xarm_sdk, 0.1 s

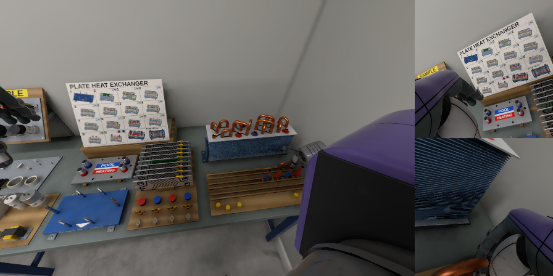R 279 -589 40, 1 0 -100, 42 -91 0, 4, tips 16 37 124, 24 56 125, 6 56 125, -10 38 59. L 408 167 444, 0 0 -100, -100 0 0, 96, tips 15 12 123, 21 -106 124, 4 -106 125, -13 -107 122. Base. Head -27 44. Camera 102 -37 609, 64 -33 -70, -46 -89 0
right.set_servo_cartesian([278.7, -588.6, 39.5, 179.9, -0.5, 24.7])
right.set_gripper_position(38)
right.move_thumb(15.5, 36.5, 123.8)
right.move_index(23.8, 55.8, 125.1)
right.move_middle(6.5, 55.9, 125.1)
right.move_ring(-9.9, 37.6, 58.9)
left.set_servo_cartesian([408.3, 167.5, 444.1, -179.9, -0.1, -90.0])
left.set_gripper_position(850)
left.move_thumb(15.1, 12.0, 123.1)
left.move_index(21.1, -105.7, 124.2)
left.move_middle(4.0, -106.2, 125.3)
left.move_ring(-12.5, -106.9, 121.6)
base.move(0.0, 0.0, 0.0)
head.move(-27.1, 44.1)

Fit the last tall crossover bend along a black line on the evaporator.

right.set_servo_cartesian([279.6, -586.8, 51.5, 179.9, -0.5, 24.7])
right.set_gripper_position(0)
right.move_thumb(16.2, 45.8, 120.9)
right.move_index(22.7, 51.7, 123.1)
right.move_middle(6.2, 50.8, 122.8)
right.move_ring(-9.9, 37.9, 59.4)
base.move(0.1, 0.0, 0.0)
